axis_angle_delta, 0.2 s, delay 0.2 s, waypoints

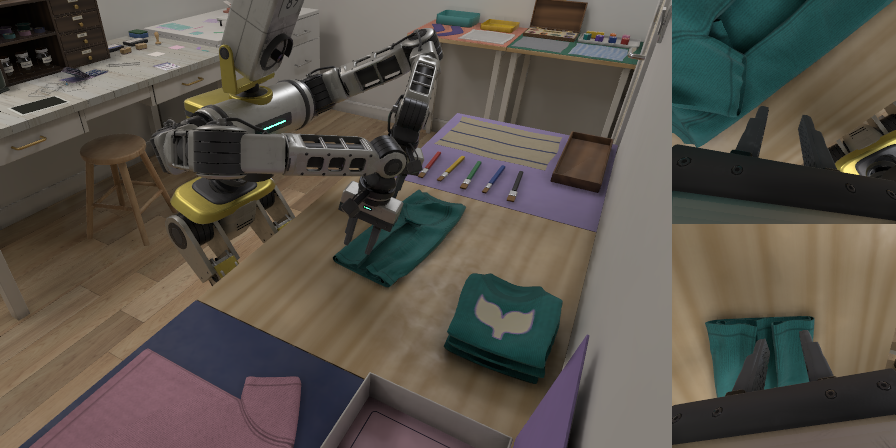R 431 -82 68, -21 -6 -98, -94 -27 21, 36. L 358 113 75, -23 -5 -97, -72 -66 20, 37. Base. Camera 909 -738 660, -53 64 -56, 77 64 1

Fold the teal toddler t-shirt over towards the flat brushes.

right position: -1.5 -0.6 0.0; rotation: 0.04 -0.22 0.97 16.4
left position: 3.1 2.6 1.0; rotation: 0.13 -0.10 0.99 3.0
base: 0.0 0.0 0.0
